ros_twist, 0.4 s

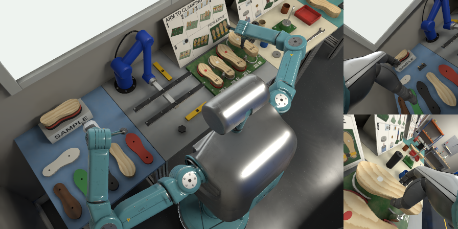R 485 -591 94, 0 0 -100, 0 -100 0, 46, tips 15 15 124, 21 77 125, 4 76 125. L 400 389 332, 0 0 -100, -100 0 0, 96, tips 15 12 123, 21 -106 124, 4 -106 125. Base. Camera -130 463 1345, 37 -31 -88, -64 -77 0

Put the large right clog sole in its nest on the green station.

right_twist: {linear: {x: -0.002, y: -0.005, z: -0.012}, angular: {x: -0.01, y: -0.05, z: 0.00}}
right_gripper: {position: 0.031}
right_thumb: {thumb_x: 0.000, thumb_y: 0.000, thumb_z: 0.000}
right_index: {index_x: 0.000, index_y: 0.000, index_z: 0.000}
right_middle: {middle_x: 0.000, middle_y: 0.000, middle_z: 0.000}
left_twist: {linear: {x: 0.000, y: 0.000, z: 0.000}, angular: {x: 0.00, y: 0.00, z: 0.00}}
left_gripper: {position: 0.096}
left_thumb: {thumb_x: 0.000, thumb_y: 0.000, thumb_z: 0.000}
left_index: {index_x: 0.000, index_y: 0.000, index_z: 0.000}
left_middle: {middle_x: 0.000, middle_y: 0.000, middle_z: 0.000}
cmd_vel: {linear: {x: 0.000, y: 0.000}, angular: {z: 0.000}}
